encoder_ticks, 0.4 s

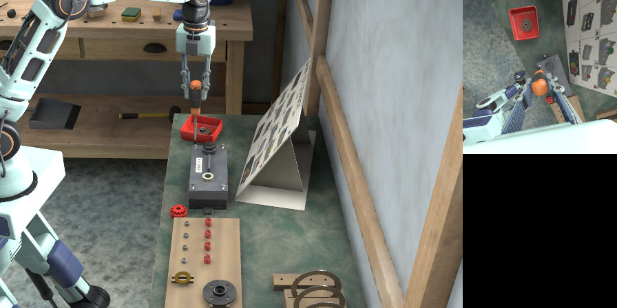R joints -35 28 16 79 -8 75 -42, 402 389 251, -1 0 -100, 100 7 -1, 32. Torso joints 367. Base. Camera 799 -1054 1051, -16 81 -56, 98 22 3
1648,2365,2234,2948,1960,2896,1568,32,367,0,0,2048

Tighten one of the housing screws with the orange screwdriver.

1712,2380,2334,2947,1908,2901,1003,23,368,0,0,2048
